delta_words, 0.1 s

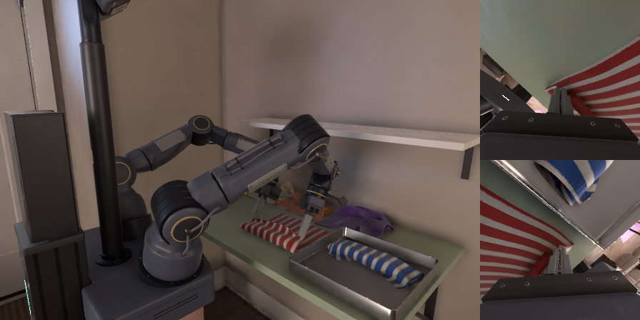R 196 443 899, -38 87 -32, 0 -35 -94, 2. L 57 444 1061, -38 87 -33, 93 36 -13, 1. Base. Camera 489, 0 22 98, 100 1 0

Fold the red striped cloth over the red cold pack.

R right 0 open 20 L right 0 open 21 B500500500
